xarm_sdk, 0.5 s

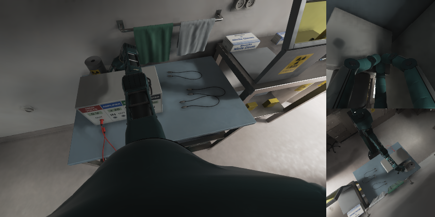R 710 165 102, -12 64 -76, -97 9 23, 0, tips 0 -9 153, 9 5 153, -5 3 152. Base. Camera 94 -19 663, 50 -11 -86, -22 -98 0
arm.set_servo_cartesian([710.3, 165.2, 102.2, 162.9, 37.7, -106.2])
arm.set_gripper_position(3)
arm.move_thumb(0.0, -9.2, 152.9)
arm.move_index(8.8, 5.1, 152.7)
arm.move_middle(-5.4, 3.1, 151.9)
base.move(0.0, 0.0, 0.0)

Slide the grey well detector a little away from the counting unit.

arm.set_servo_cartesian([710.4, 178.0, 106.2, 163.0, 38.6, -105.9])
arm.set_gripper_position(67)
arm.move_thumb(0.0, -8.2, 152.5)
arm.move_index(7.7, 4.0, 152.1)
arm.move_middle(-22.9, 13.4, 157.8)
base.move(-0.1, 0.0, -0.1)
